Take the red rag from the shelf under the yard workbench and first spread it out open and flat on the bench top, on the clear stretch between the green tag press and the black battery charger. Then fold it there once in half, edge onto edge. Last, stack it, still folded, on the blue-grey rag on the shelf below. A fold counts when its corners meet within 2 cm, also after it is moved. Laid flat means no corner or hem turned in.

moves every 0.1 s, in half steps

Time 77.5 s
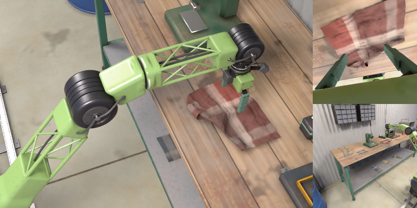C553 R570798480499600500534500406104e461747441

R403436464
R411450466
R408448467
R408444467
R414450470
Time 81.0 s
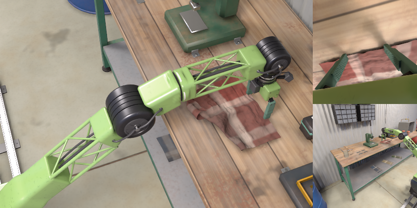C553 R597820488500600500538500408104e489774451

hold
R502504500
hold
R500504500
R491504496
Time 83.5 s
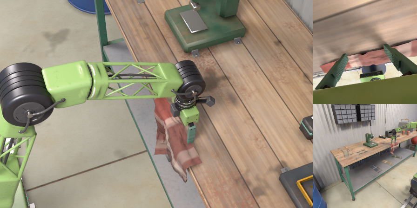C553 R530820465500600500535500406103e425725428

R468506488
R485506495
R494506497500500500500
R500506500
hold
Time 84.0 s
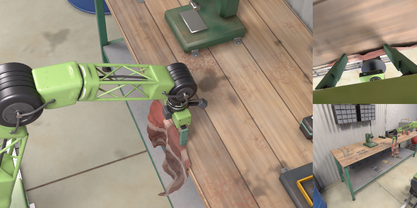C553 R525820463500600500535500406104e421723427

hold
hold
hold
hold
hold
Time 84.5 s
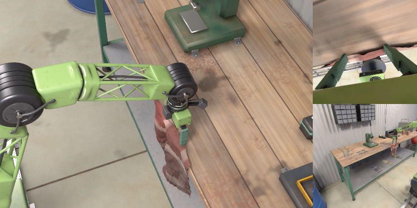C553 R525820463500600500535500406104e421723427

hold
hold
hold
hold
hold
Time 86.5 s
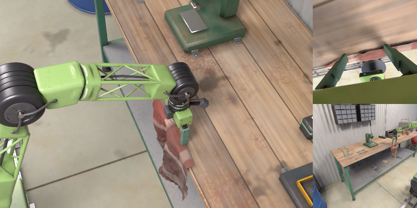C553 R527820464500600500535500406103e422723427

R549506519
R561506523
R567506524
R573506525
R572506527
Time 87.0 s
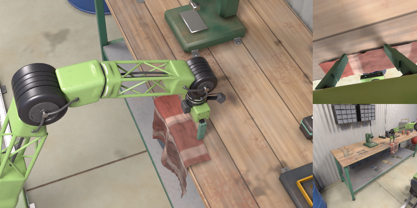C553 R542820469500600500535500406104e436730432

R570506527
R571506525
R573506525
R570504527
R570506527
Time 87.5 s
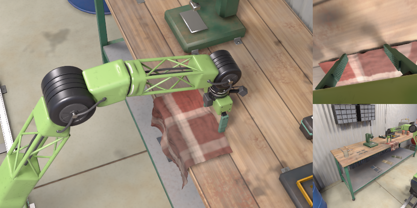C553 R560820476500600500535500406104e452740438

R571506525
R571504525
R570506527
R570506527
R571506525
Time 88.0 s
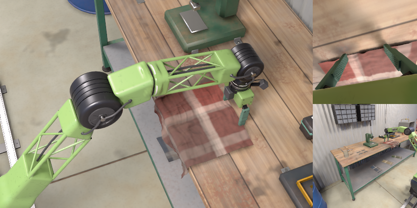C553 R577820482500600500535500406104e469753444

R573504525
R571504525
R565504524
R557504520
R542504516
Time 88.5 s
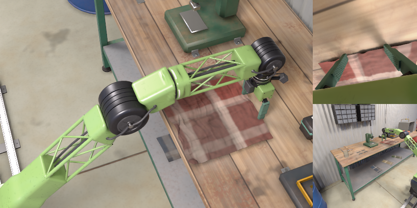C553 R594820488500600500535500406104e486771450

R527504511
R513494504
R506480501
R496458497
R485446495
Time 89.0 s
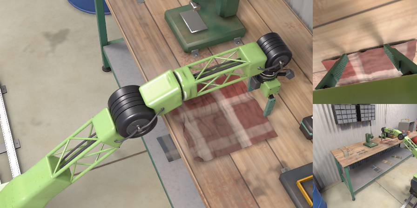C553 R597816490500600500535500406104e491777452

R462442487
R439446479
R420446472
R414452469
R413452466
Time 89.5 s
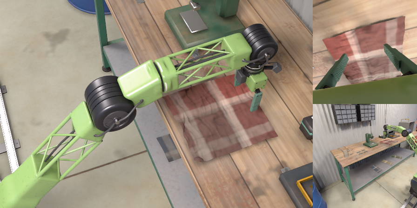C553 R581802484500600500535500406104e473757446

R412452468
R412452468
R412452468
R412452468
R412452468
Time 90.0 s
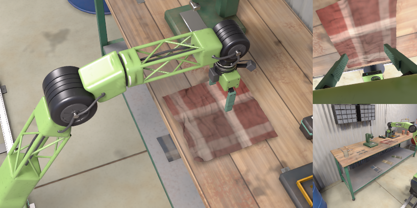C553 R558789475501600500535500406104e449737437

R412450468
R414452469
R420458472
R431462476
R452474483
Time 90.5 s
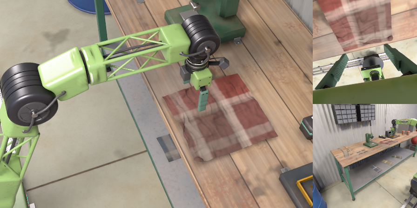C553 R536778467501600500535500406104e427726429

R470484488
R487494496
hold
hold
hold
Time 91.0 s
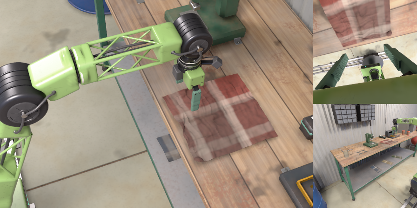C553 R532775466500600500535500406104e423724428

hold
hold
R503508492500502500494
R505520483500506500479
R510540469500510500500
R512554457500512500476
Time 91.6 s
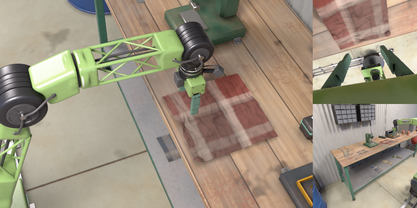C553 R533781461500600500530500405081e423724426

R515566448500514500500
R516570444500516500469
R518574442500518500500
R518574442500518500471
R516572442500518500500
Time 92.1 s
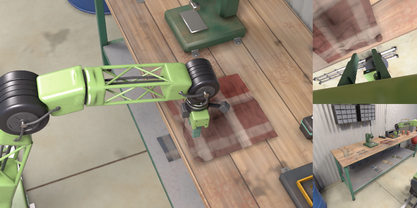C553 R538801446500600500515500401031e426724421

R516572442500516500473
R516568446498516500500
R515562452498514500488
R510544465500510500500
R506528477500506500500
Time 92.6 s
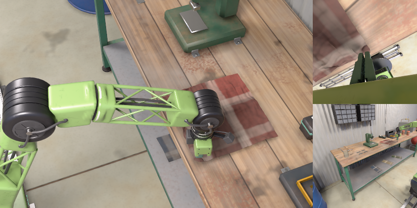C553 R541816434500600500503500400004e430726417

R502512490
hold
R500500500
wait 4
R500498500
hold
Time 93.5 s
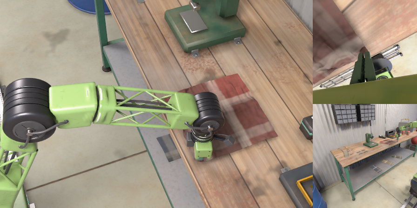C553 R542817433500600500502500400004e431726417

hold
hold
R501512504
R501524506
R501532504500502500500
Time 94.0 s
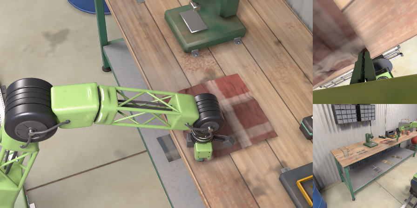C553 R542820434500600500502500400004e431726417

R500528500
R500524498
R496518497
R497510495
R497504495
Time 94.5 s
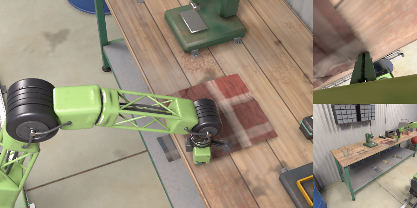C553 R541825433500600500501500400004e432727417

hold
R498502498
R498502498
hold
hold
R500492500
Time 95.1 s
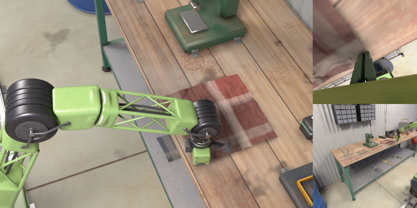C553 R541825433500600500501500400004e432726417

R500478502
R499460506
R498448512500498500517
R495442526500492500500
R497440542500486500535
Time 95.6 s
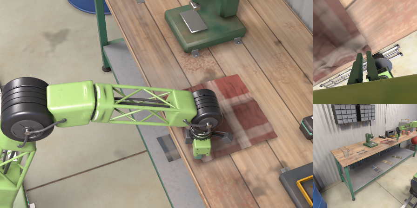C553 R540814436500600500504500400018e429725418

R495438560500480500500
R494436570500478500532
R493434576500476500500
R493434574500476500531
R494440570500478500500
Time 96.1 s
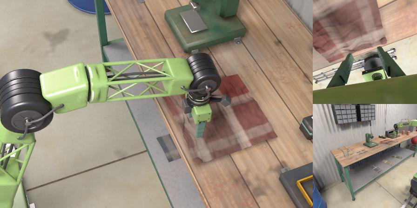C553 R539798452500600500522500402067e427725424

R493448560500482500511
R496464544502486500500
R497478526502492500500
R500490512500496500500
hold
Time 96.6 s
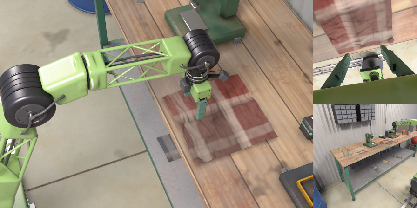C553 R538788464500600500534500406085e428726428

hold
hold
hold
R511506504
R527512511500500500495
R549526523
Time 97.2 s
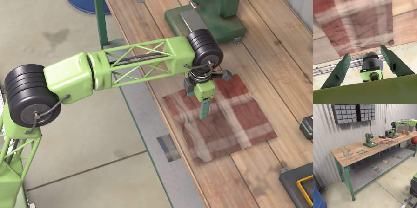C553 R542789465500600500534500406082e430727429

R568532530500500500490
R585544537
R590546540500500500495
R592546541
R592546541500500500495
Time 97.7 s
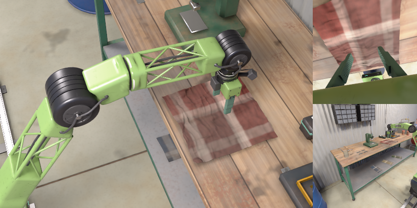C553 R564800475500600500534500406068e453740437

R592546541
R594548543500500498496
R592546541
R586544540502500500497
R570542531
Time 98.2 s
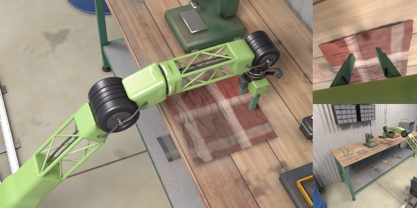C553 R588812486499600500534500406058e478762447

R549538521
R526532513500500498500
R511534506
R502530500
R500526500500500500488
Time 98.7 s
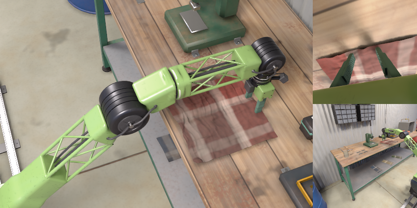C553 R593821489500600500534500406058e485770450

R500516500
R500508500500500500479
R500504500
R500506500500500500485
R500504500
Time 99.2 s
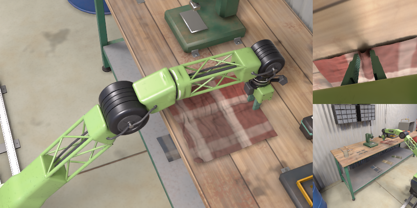C553 R593823489500600500534500406024e485769450

R500504500500500500490
R500506500500500500490
R500506500500500500491
R500506500500500500493
hold
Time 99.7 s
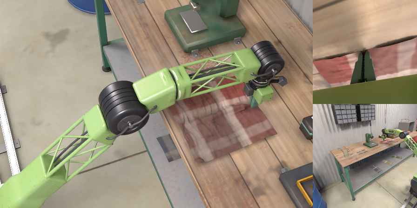C553 R593825489500600500534500406003e485769450

R500502500500500500495
R500504500
hold
hold
hold
R498492500501500494500
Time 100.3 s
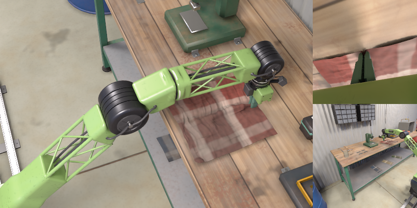C553 R593825489500600500534500406002e484769450

R494476497504500489500
R489450496507500481500
R485434493511500473500
R483422495512500468500
R483420493512500468500
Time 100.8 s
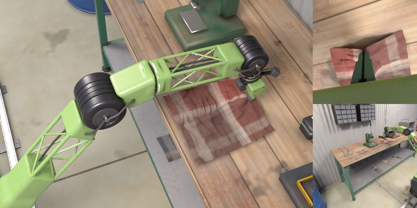C553 R590810487522597508534500406002e469753444

R483420495512500468500
R481418495512500468500
R476418496512500470500
R476420498509500471500
R471416501509500473500
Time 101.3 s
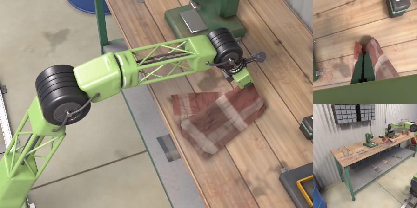C553 R584788486548586517535500406002e447736437

R467416504508500475500
R463416504508500477500
R463416504508500479500
R465414504508500479500
R462416506508500477500
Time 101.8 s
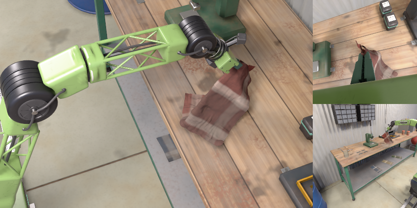C553 R574766487564573523534500406002e428726432

R458420509508500475500
R449424511508500477500
R443436514507500485500
R436450515
R431466520
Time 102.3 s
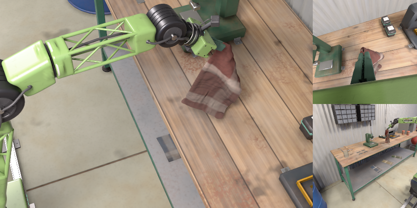C553 R559749491574562527534500406002e409719427

R429472522
R427476524
R431480522
R446484519
R465492512
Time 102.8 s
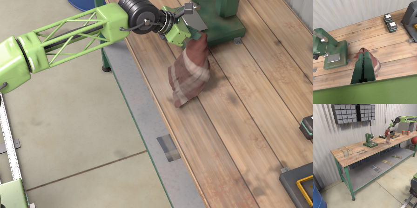C553 R543743496574562527534500406002e396716424

R485498505
R496500501
hold
hold
hold
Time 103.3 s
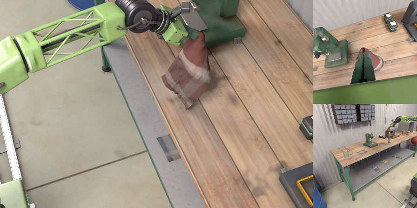C553 R541743497573562527534500406002e394715424

hold
hold
hold
hold
hold
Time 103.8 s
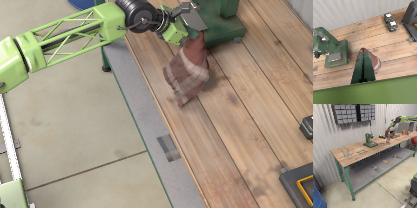C553 R541743497573562527534500406002e394715424

hold
hold
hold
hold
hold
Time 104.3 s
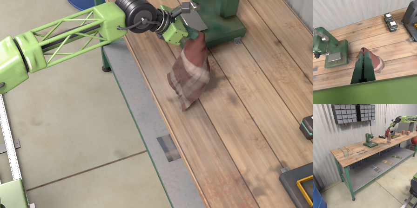C553 R541743497573562527534500406002e394715424

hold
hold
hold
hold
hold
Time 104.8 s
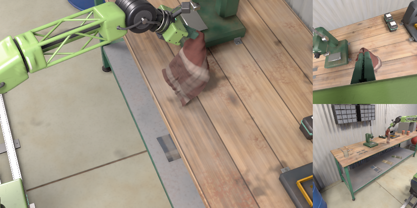C553 R541743497573562527534500406002e394715424

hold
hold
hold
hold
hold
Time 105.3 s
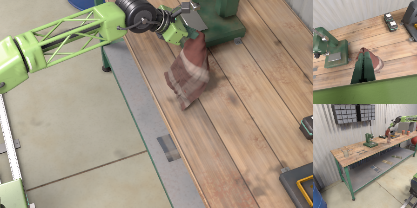C553 R541743497573562527534500406002e394715424

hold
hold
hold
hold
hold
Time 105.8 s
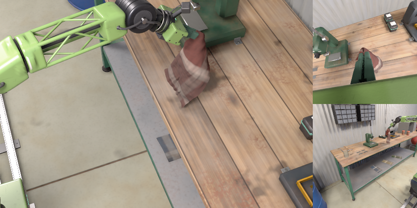C553 R541743497573562527534500406002e394715424

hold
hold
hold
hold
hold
